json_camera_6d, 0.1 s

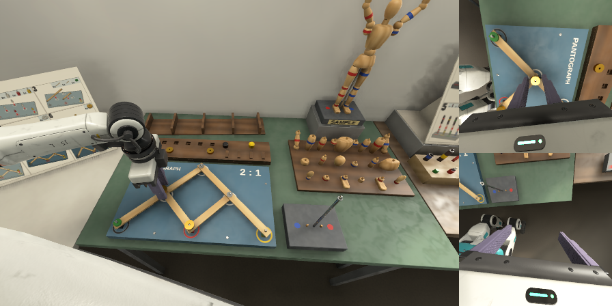R 387 148 221, 0 65 76, 96 21 -18, 128. L -199 107 569, 0 64 76, -13 -76 64, 36. Base. Head 16 50. Camera 565, 0 -65 -76
{"right": {"position": [0.387, 0.148, 0.221], "rotation": [0.277, -0.733, 0.621, 0.961, 0.212, -0.179], "gripper": 0.128}, "left": {"position": [-0.199, 0.107, 0.569], "rotation": [-0.992, 0.097, -0.081, -0.127, -0.759, 0.639], "gripper": 0.036}, "base": [0.000, 0.000, 0.000], "head": [0.281, 0.868]}

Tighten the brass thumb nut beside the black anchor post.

{"right": {"position": [0.387, 0.148, 0.222], "rotation": [0.277, -0.733, 0.621, 0.961, 0.212, -0.179], "gripper": 0.128}, "left": {"position": [-0.198, 0.107, 0.569], "rotation": [-0.992, 0.098, -0.082, -0.128, -0.759, 0.639], "gripper": 0.000}, "base": [0.000, 0.000, 0.000], "head": [0.281, 0.868]}
